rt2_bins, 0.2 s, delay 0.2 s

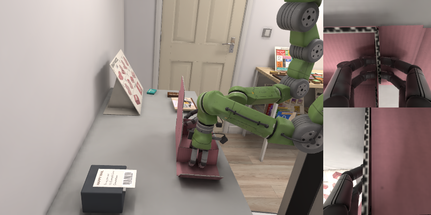R 477 -110 48, 80 3 -59, -3 100 1, 17, tips 18 -12 146, 18 20 145, -18 13 146, -18 -12 146. L 451 112 0, 11 -1 -99, 2 100 -1, 0, tips 18 11 128, 18 -5 128, -18 -7 130, -18 8 131. Base. Camera 563 852 543, 3 -92 -40, -100 -6 6

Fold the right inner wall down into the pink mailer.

0 128 128 127 128 128 128 255 128 128 128 128 128 128 128 128 128 128 128 128 128 128 128 128 128 128 255 128 128 128 128 128 128 128 128 128 128 128 128 128 128 128
